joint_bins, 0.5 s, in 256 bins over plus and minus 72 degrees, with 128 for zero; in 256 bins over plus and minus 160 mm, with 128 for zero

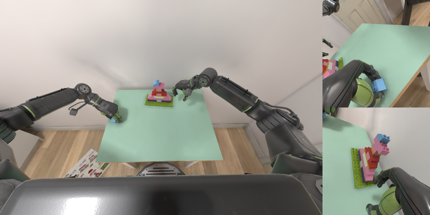R joints 54 40 -59 98 61 -63 4, 524 -123 841, 0 -2 -100, 71 71 -1, 50, tips 15 14 124, 24 80 125, 6 79 125, -10 41 66, -21 39 60. L joints 65 58 -87 83 119 -69 -96, 415 280 766, 0 -1 -100, 31 95 -1, 26, tips 15 -26 124, 24 -67 125, 7 -68 125, -10 -41 58, -22 -40 52. Torso joints 385. Base. Head -1 55. Camera 95 0 1343, 57 -1 -82, -2 -100 0

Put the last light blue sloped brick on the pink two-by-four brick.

128 128 128 128 128 128 128 134 128 128 128 128 128 128 128 128 128 128 128 128 128 128 128 144 136 131 141 131 115 143 30 128 128 128 128 128 128 128 128 128 128 127 126 128 128 128 128 128 128 128 128 128
